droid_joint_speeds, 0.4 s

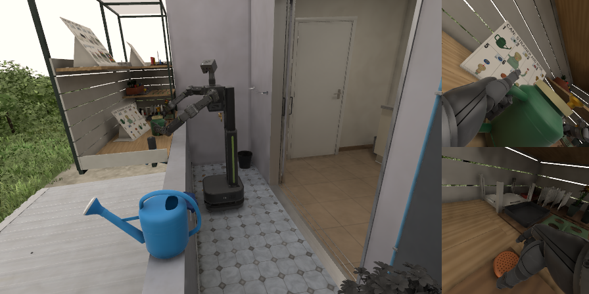R joints 94 57 -121 93 37 -53 138, 620 -373 52, 44 23 -87, 45 -89 0, 51, tips 12 -4 105, 12 82 106, 6 37 62, -8 34 55, -18 33 50. L joints 72 52 -111 74 44 46 123, 584 181 99, -4 -100 1, -100 4 -1, 0, tips 57 -79 67, 19 -36 49, 4 -35 44, -10 -35 44, -24 -39 53. Torso joints 786. Base. Camera 263 2242 594, -11 -93 -34, -99 13 -5

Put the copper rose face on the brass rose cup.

[-0.14, -0.07, 0.01, -0.10, -0.10, 0.06, 0.10, 0.38, 0.000, 0.000, 0.000, 0.000, 0.000, 0.000, 0.000, 0.000, 0.000, 0.000, 0.000, 0.000, 0.000, 0.000, 0.000, 0.00, 0.00, 0.00, 0.00, 0.00, 0.00, 0.00, 1.00, 0.000, 0.000, 0.000, 0.000, 0.000, 0.000, 0.000, 0.000, 0.000, 0.000, 0.000, 0.000, 0.000, 0.000, 0.000, 0.000, 0.000, 0.000, 0.000]
